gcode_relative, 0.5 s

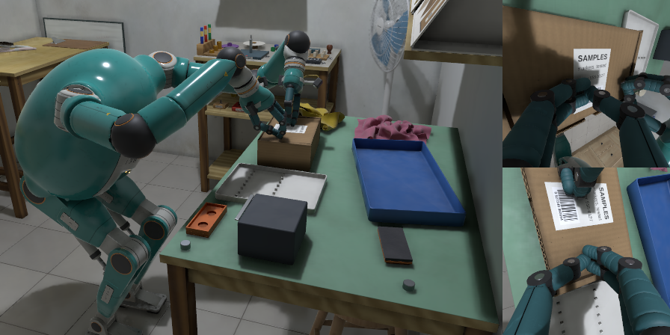R 607 -77 90, 41 36 -83, 91 -11 40, 0, tips 0 -3 143, 12 3 146, -12 7 145. L 614 20 88, 7 -58 -81, 3 -81 59, 0, tips 0 6 145, 12 -3 146, -12 -3 145. Base. Camera 895 -1217 548, -27 86 -43, 95 30 1

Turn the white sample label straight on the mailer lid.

T1 G91 G1 X-0.2 Y-0.3 Z1.1
T1 M100 (middle) 0.0 -1.2 -0.7
T2 G91 G1 X-19.3 Y-0.6 Z0.2
